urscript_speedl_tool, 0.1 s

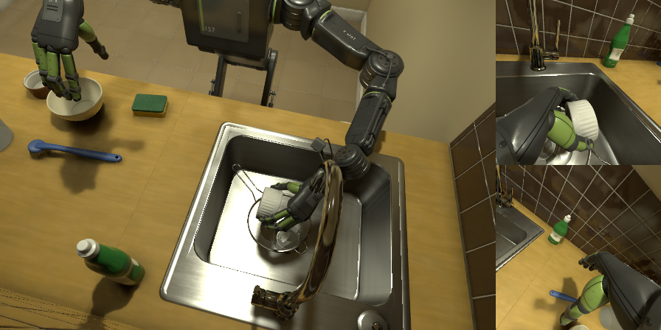R -298 405 444, 0 100 0, -24 0 -97, 96, tips 15 -12 123, 21 106 124, 4 106 125, -13 107 122, -28 104 102. L 77 683 295, -70 68 22, 30 0 95, 78, tips 15 -2 125, 21 -94 126, 4 -96 125, -12 -95 121, -27 -92 108. Camera 689, 3 86 51, 100 -3 0

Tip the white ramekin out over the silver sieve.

speedl(in_tool([0.000, 0.000, 0.000, 0.00, 0.00, 0.00]), a=5) # right
rq_move(0) # right
set_thumb([0.000, 0.000, 0.000]) # right
set_index([0.000, 0.000, 0.000]) # right
set_middle([0.000, 0.000, 0.000]) # right
set_ring([0.000, 0.000, 0.000]) # right
set_little([0.000, 0.000, 0.000]) # right
speedl(in_tool([-0.014, -0.003, -0.022, 0.09, 0.55, -0.05]), a=5) # left
rq_move(88) # left
set_thumb([0.000, 0.000, 0.000]) # left
set_index([0.000, 0.000, 0.000]) # left
set_middle([0.000, 0.000, 0.000]) # left
set_ring([0.000, 0.000, 0.000]) # left
set_little([0.000, 0.000, 0.000]) # left
